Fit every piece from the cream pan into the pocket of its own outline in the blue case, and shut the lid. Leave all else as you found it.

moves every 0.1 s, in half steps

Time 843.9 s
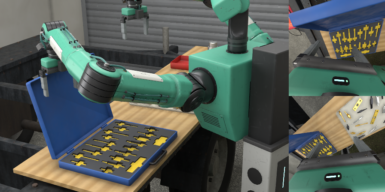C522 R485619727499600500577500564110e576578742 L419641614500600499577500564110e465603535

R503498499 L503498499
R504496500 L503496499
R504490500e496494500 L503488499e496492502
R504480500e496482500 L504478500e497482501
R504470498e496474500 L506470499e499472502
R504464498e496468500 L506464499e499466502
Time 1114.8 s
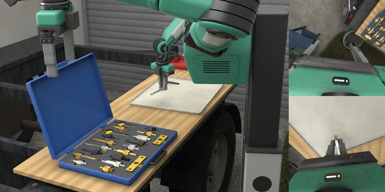C522 R514693751500600501578500437016e577572766 L451576479501600500514500599110e537540450

R458498432500464500500
R458498432500462500500
R457498434499462502500
R457500434497464501500
R457498434500464500500
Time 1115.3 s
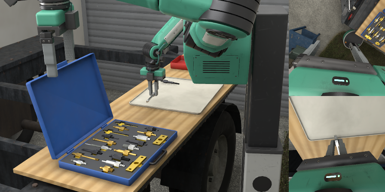C522 R501693732500600501595500469016e566581767 L451576479501600500514500599110e537540450

R459498435500464500500e443532499
R460498433499464502500
R457498434499464502500
R460500433500464500500
R457498434500462500500
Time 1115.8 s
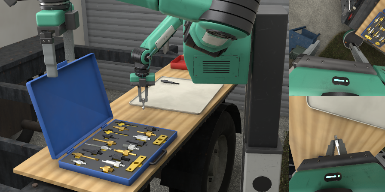C522 R489693714500600501600500504016e550591766 L451576479501600500514500599110e537540450

R457498434498462499500
R459498435498464499500
R460498433499464502500e427528477
R459498435499464502500e426524474
R459498435500464500500e427524472
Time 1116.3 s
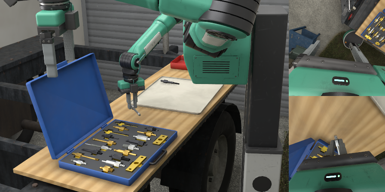C522 R478693697499600501593500536016e531600760 L450576479501600500514500599110e537540450

R460498433500464500500
R459498435500462500500
R459498435497464501500
R460500436499464502500
R459498435499464502500
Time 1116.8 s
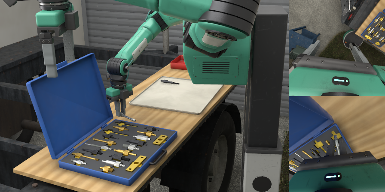C522 R465693677500600500573500569016e512606750 L450576479501600500514500599110e537540450

R457498437500464500500
R464500446500468500500
R471504453500472500500
R477510461499478502500
R482516472499482502500
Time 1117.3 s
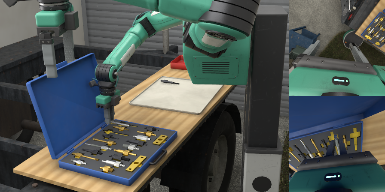C522 R455694663500600501552500586016e498609738 L450576479501600500514500599110e537540450

R491520485
R497520493
R501510498500500500500
hold
R502498501
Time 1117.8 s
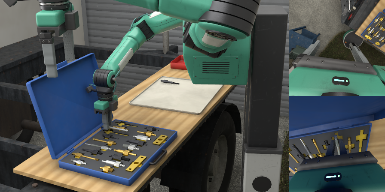C522 R453698659499600500546500589016e496611735 L450576479501600500514500599110e537540450

hold
hold
hold
R502498504
R504498505
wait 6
